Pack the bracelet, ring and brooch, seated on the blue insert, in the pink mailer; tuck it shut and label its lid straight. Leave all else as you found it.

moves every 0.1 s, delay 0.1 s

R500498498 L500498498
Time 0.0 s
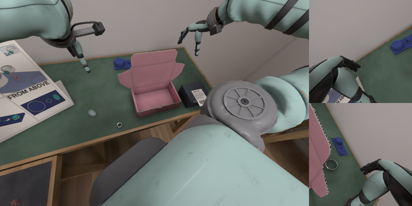C560 R539564355500600500436500577080t513490603i518589604m503590605e608518287 L440563320500600500564500423080t513510603i518411604m503410605e402521248 E460554

R500496498e498493500 L500496498e502495499
R500489498e496478498 L500489498e504483496
R501482497501500500500e496466497 L501481497501500500500e507472494
R501476497e497462498 L501475497e509467493
R501472497e496463500 L501472497e509466493
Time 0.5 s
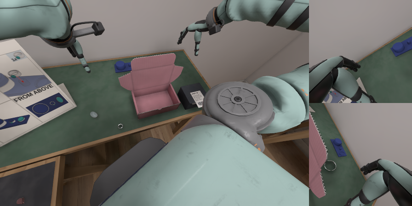C560 R538563356500600500436500577080t513490603i518589604m503590605e606514287 L439562321500600500564500423080t513510603i518411604m503410605e402519248 E460554

R500474498e497468501 L500474498e508471495
R499477500e498472502 L499478499e507475496
R499480500e499475502 L499481500e506478497
R499480499e500476502 L499480499e506479497
R500480498e500476502 L499480498e505479497
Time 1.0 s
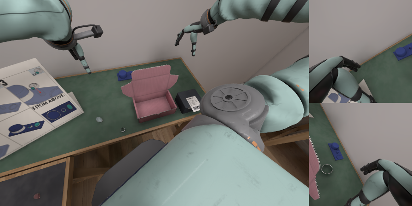C558 R534563361500600500436500577080t513490603i518589604m503590605e601510292 L435562326500600500564500423080t513510603i518411604m503410605e403515249 E460554

R500479498e499476502 L500480498e505479498
R500480498e499477503 L500481498e505480498
R499479499e499476503 L499480499500500500500e505478498
R499481500e498474503 L499481499e505478499
R499487499e497476504 L499487499e504482500
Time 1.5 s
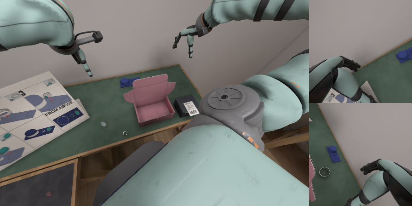C556 R531565364500600500436500577080t513490603i518589604m503590605e598508296 L432564329500600500564500423080t513510603i518411604m503410605e402515251 E460554

R499494499500500500500e497486503 Le503491500
Re498496501
hold
R500497498500500500500 L500497499
R500497498
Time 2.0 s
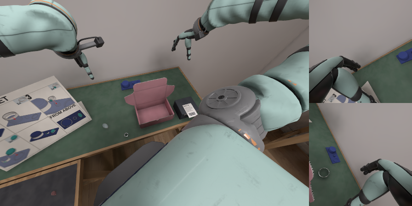C556 R530567366500600500436500577080t513490603i518589604m503590605e596506298 L431566330500600500564500423080t513510603i518411604m503410605e403514251 E460554

hold
R498498497500499499500
R493499496499497498500
R486501495499494497500
R478504493498492495500e493504520
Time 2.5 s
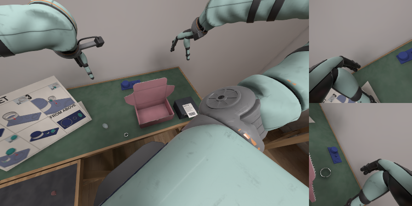C556 R528567365502600499433502574080t513490603i518589604m503590605e595506299 L431566330500600500564500423080t513510603i518411604m503410605e402514251 E460554

R472506491498490494500e490507526
R469507488498488494500e490514530
R468506486498487495500e491521532
R470504486498488496500e492528532
R475501487499490498500
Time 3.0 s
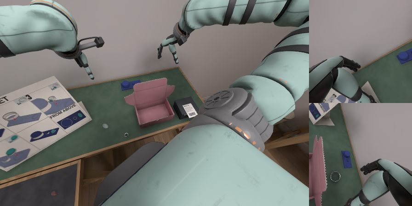C556 R512572359514599497420513558080t513490603i518589604m503590605e591513313 L431566330500600500564500423080t513510603i518411604m503410605e403515251 E460554

R482498491500493501500e498542524
R490495496500497504500e501546518
R501493501501502505500e506548510
R512490505502506506500e508549503
R523490509502510506500e511546495
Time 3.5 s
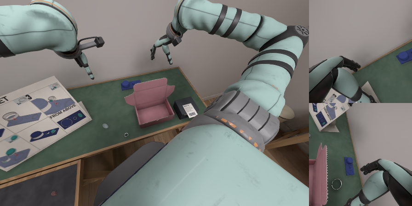C556 R507571358509600497416509554080t513490603i518589604m503590605e591535325 L432566330500600500564500423080t513510603i518411604m503410605e403514251 E460554

R531492512502512505500e512541490
R535493512502513503500e512533487
R535494510502513502500e512525485
R531496507501512501500e509517487
R524496504501509500500
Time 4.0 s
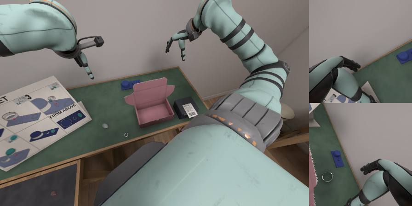C556 R524568365500600499431501572080t513490603i518589604m503590605e597557318 L431566330500600500564500423080t513510603i518411604m503410605e402514251 E460554

R513497501501505500500
R504497499
hold
hold
hold
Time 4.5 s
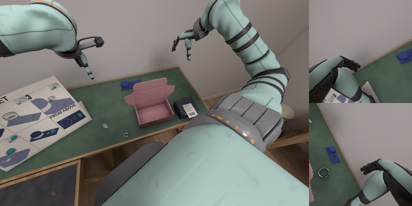C556 R530568366500600500436500576080t513490603i518589604m503590605e600560315 L431566330500600500564500423080t513510603i518411604m503410605e403514251 E460554

hold
hold
R499497497
R499496496
hold
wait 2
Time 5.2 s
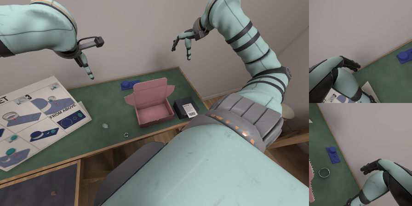C556 R530567365500600500435500576080t513490603i518589604m503590605e600560315 L431566330500600500564500423080t513510603i518411604m503410605e403514251 E460554

E508499
E529496
E561492
E594487
E619483
E633481
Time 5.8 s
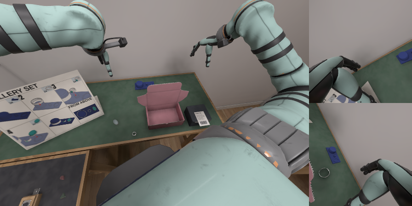C554 R558568355500600500453500588080t513490603i518589604m503590605e616560291 L455567342500600500547500411080t513510603i518411604m503410605e409515270 E473553

E632482
E617484
E590488
E554493
hold
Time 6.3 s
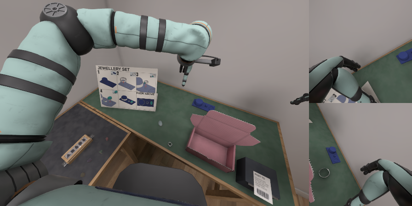C549 R623570289500600500518500598080t513490603i518589604m503590605e629562203 L533569342500600500482500402080t513510603i518411604m503410605e454517314 E511547

hold
hold
hold
hold
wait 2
B500498494
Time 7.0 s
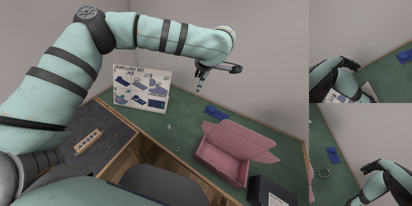C549 R628570278500600500526500596080t513490603i518589604m503590605e627562191 L544569339500600500473500404080t513510603i518411604m503410605e462517317 E516547

B500495484
B500492473
B500488463
B500484453
B500482444
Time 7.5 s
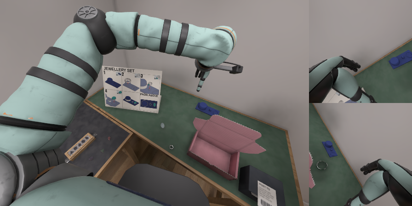C549 R629570277500600500526500596080t513490603i518589604m503590605e627562193 L544569338500600500473500404080t513510603i518411604m503410605e461517316 E516547

B499480437
B499478431
B499477426
B499476423
B499475422
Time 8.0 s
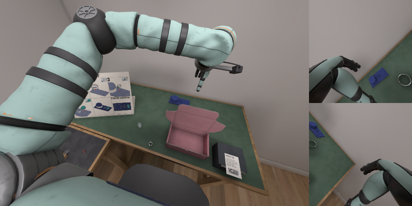C549 R628570277500600500526500596080t513490603i518589604m503590605e626562195 L544569338500600500473500404080t513510603i518411604m503410605e458517316 E516547

B499475423
B499476426
B499477430
B499479435
B500482442
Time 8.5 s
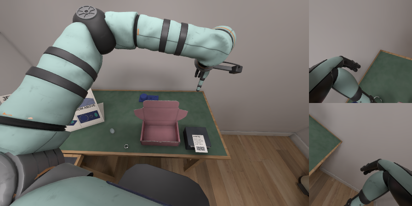C549 R628570277500600500526500596080t513490603i518589604m503590605e626562195 L543569338500600500473500404080t513510603i518411604m503410605e458517317 E516547

B500484450
B500487459
B500491469
B500494481
B500497492
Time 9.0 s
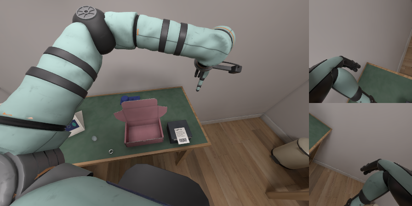C548 R628570278500600500526500596080t513490603i518589604m503590605e626562193 L543569339500600500473500404080t513510603i518411604m503410605e460517317 E516547

hold
hold
hold
hold
hold
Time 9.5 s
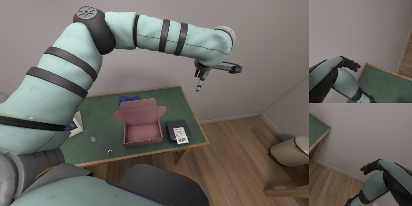C549 R628570278500600500526500596080t513490603i518589604m503590605e627562191 L544569339500600500473500404080t513510603i518411604m503410605e462517317 E516547

hold
hold
hold
L480508509t500498501i500502501m500502500
L462518518500501500500t500493501i500507501m500508500
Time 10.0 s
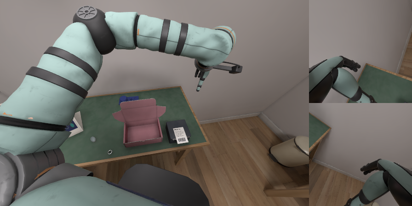C549 R628570278500600500526500596080t513490603i518589604m503590605e626562191 L543569339500600500473500404080t513510603i518411604m503411605e462517317 E516547

L455522522500502500500t500495501i500505501m500501500
L455522522t500485503i500509502m500506500
L457522521500501500500t500496500i500503500
L458522521500501500500t500498499i500503499
L458523520500501500500t500503499i500498499m500501500
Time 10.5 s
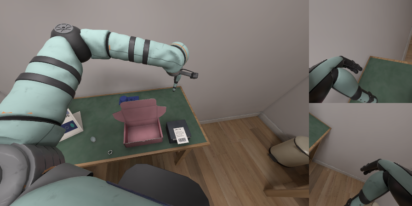C549 R628570277500600500526500596080t513490603i518589604m503590605e627562191 L520582351501600500471500404066t513499606i518421606m503419605e441525323 E516547

L457523519500501500500t500488501i500507501m500507500
L457524519500502500500t500501500i500501500m500502500
L456524520i500500499
L457524519500501500500t500506499i500497499
L457525518
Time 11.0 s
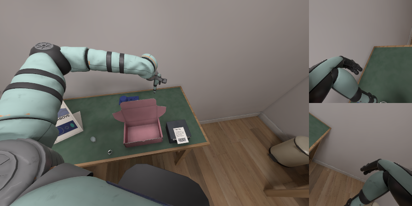C549 R628570277500600500526500596080t513490603i518589604m503590605e627562191 L496596362501600500468500405064t513499605i518422605m503422605e419535321 E516547

L457526517500501500500i500499500
L457526517500501500500
L458525517500501500500
L458525517500501500500
L457526517500502500500e483508490
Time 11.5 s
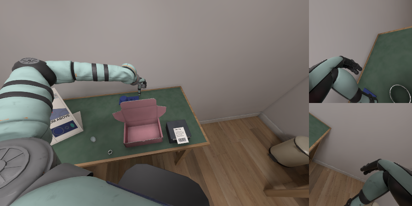C549 R628570277500600500526500596080t513490603i518589604m503590605e627562191 L474611372500600500466500406067t513500605i518421605m503421605e405543315 E516547

L458526517e486508491
L458525518501501500500e490510493
L458525518
L457526517500501500500
L457527516500501500500
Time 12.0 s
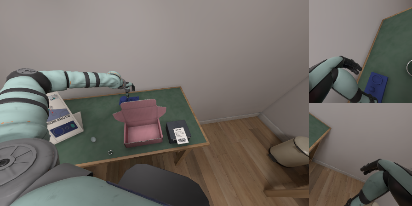C548 R629570278500600500526500596080t513490603i518589604m503590605e627563191 L450627382500600500464500407067t513501605i518421605m503421605e398549311 E516547

L458525517501501500500
L461523516501501500500
L476514510
L491504503
hold
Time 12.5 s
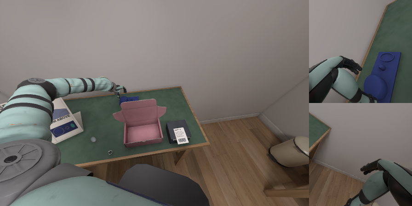C549 R629570278500600500526500596080t513490603i518589604m503590605e627563191 L433638390501600500462500407067t513501605i518421605m503421605e398558310 E516547

hold
hold
hold
L500498499
L500497498
hold
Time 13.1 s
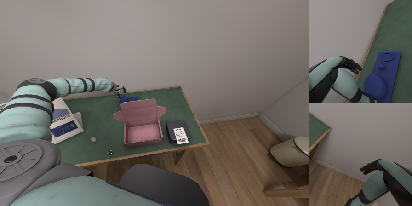C548 R629570278500600500526500596080t513490603i518589604m503590605e627563191 L433638390501600500462500407067t513501605i518421605m503421605e398558310 E516547

hold
hold
L500506500
L501515500500501501500
L500518500
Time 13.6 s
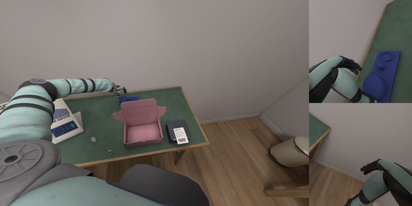C548 R629570278500600500526500596080t513490603i518589604m503590605e627563191 L433640390500600500462500408067t513501605i518421605m503421605e398558311 E516547

L500518500
L500517501
L500516500
L500509500
L499502499
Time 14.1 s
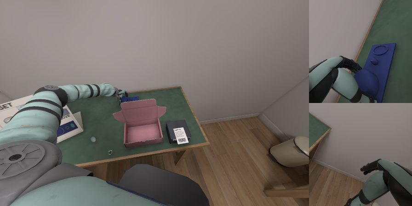C548 R629570278500600500526500596080t513490603i518589604m503590605e627563191 L433650390500600500461500408067t513501605i518421605m503421605e402566311 E516547

hold
hold
L500499500t500498500i500503500m500503500
L500500500t500493500i500509500m500508500
L500500499t500489500i500511500m500511500
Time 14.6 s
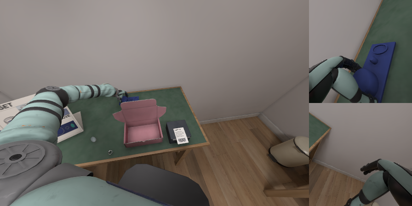C548 R629570278500600500526500596080t513490603i518589604m503590605e627563191 L433651390500600500462500408064t513499605i518423605m504423605e402567312 E516547

Li500505500m500505500
Lt500501500i500501500m500500499
Lt500495500i500504500m500501500
Lt500488500i500509500m500504500
L499495499t501483499i500511499m500506499
L499489499
L500478499t501484498i499512499m500506499e494482502
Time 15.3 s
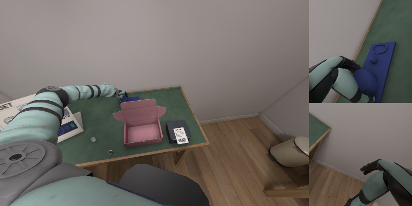C548 R629570278500600500526500596080t513490603i518589604m503590605e627563191 L433650390500600500461500408052t513494605i518430605m503429605e402567311 E516547

L502469497i499511499
L508466491499503500500
L514465485499506500500
L520467478500508500500
L525469474500510500500
